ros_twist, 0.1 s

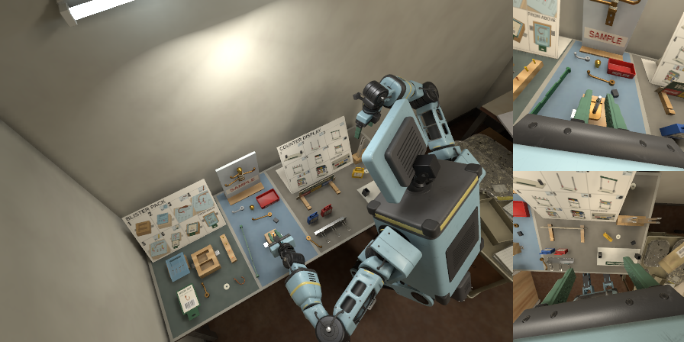R 426 -133 425, 0 0 -100, -2 -100 0, 87. L 477 422 117, 84 -24 -49, -28 -96 -1, 24. Base. Camera 78 730 1394, 46 -33 -82, -69 -71 -11

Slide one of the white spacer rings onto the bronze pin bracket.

right_twist: {linear: {x: 0.084, y: -0.142, z: -0.050}, angular: {x: 0.00, y: 0.00, z: -0.17}}
right_gripper: {position: 0.054}
left_twist: {linear: {x: 0.007, y: -0.021, z: 0.159}, angular: {x: 0.07, y: 0.30, z: 0.03}}
left_gripper: {position: 0.024}
cmd_vel: {linear: {x: 0.000, y: 0.000}, angular: {z: 0.00}}
